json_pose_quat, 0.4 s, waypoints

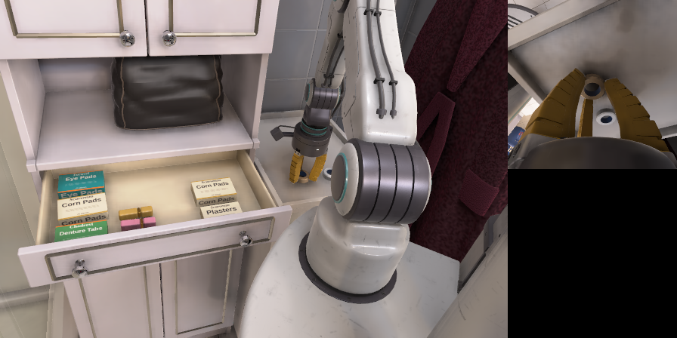R 241 -361 773, 2 -5 -100, 65 -76 5, 36. Camera 64 442 1395, 29 -74 -61, -89 -44 11
{"arm": {"position": [0.241, -0.361, 0.773], "rotation": [0.027, 0.938, 0.345, 0.003], "gripper": 0.036}}

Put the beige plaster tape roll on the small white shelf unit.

{"arm": {"position": [0.242, -0.362, 0.763], "rotation": [0.029, 0.938, 0.346, 0.004], "gripper": 0.060}}
